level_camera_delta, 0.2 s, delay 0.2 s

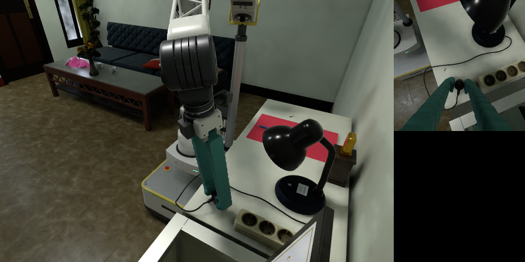R 68 525 467, 19 97 13, 53 1 -85, 34. Camera 581, 1 55 84, 100 -2 0

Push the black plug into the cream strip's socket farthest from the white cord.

R501481499500500500484
